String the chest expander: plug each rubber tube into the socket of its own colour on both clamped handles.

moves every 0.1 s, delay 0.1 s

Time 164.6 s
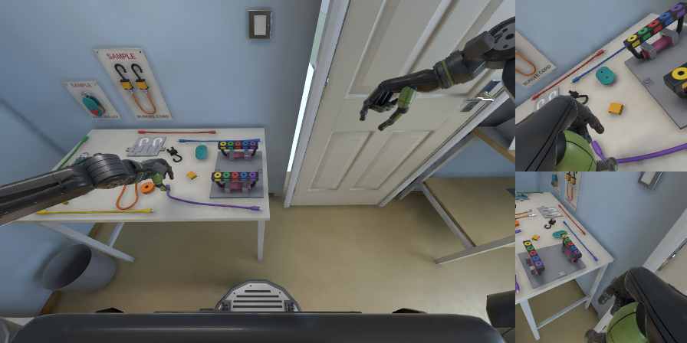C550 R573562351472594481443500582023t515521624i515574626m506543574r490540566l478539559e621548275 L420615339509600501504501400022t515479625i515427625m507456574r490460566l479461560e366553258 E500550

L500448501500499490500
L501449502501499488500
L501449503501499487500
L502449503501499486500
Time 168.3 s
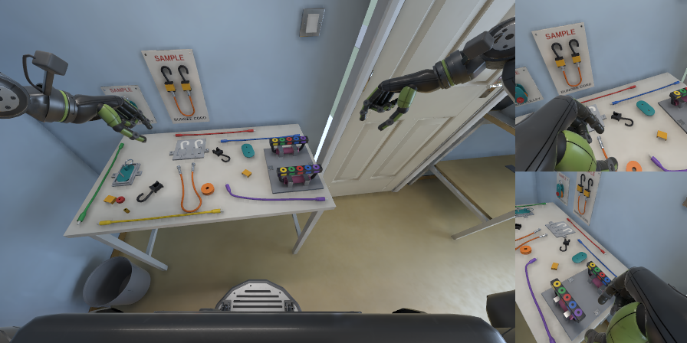C550 R573562351472594481443500582023t515521624i515574626m506543574r490540566l478539559e624548276 L423566343550587504508500400022t515479625i515427625m507456574r490460566l479461560e368546251 E500550

B495556489
B496551490
B496546491
B497540492
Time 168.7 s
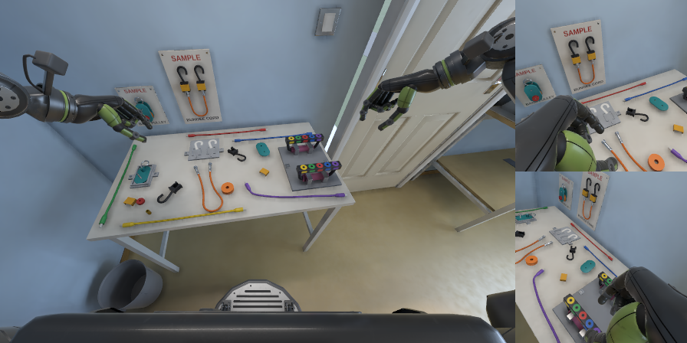C550 R573562351472594481443500582023t515521624i515574626m506543574r490540566l478539559e622548275 L423566343550586504508500400022t515479625i515427625m507456574r490460566l479461560e365546252 E500550

B497534494
B498527495
B498520496
B499511498
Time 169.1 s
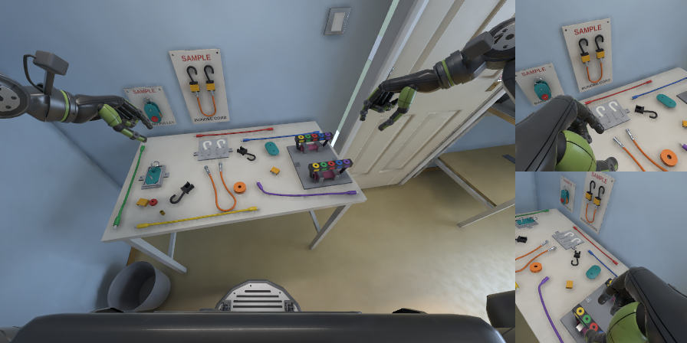C550 R573562351472594481443500582023t515521624i515574626m506543574r490540566l478539559e623548275 L423566343550586504508500400022t515479625i515427625m507456574r490460566l479461560e366546252 E500550

hold
hold
hold
hold
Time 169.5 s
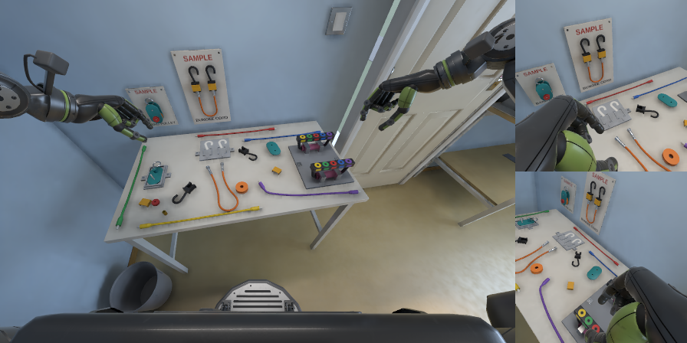C550 R573562351472594480443500582023t515521624i515574626m506543574r490540566l478539559e620548275 L423566343550587504508500400022t515479625i515427625m506456574r490460566l479461560e364546252 E500550

hold
hold
hold
hold
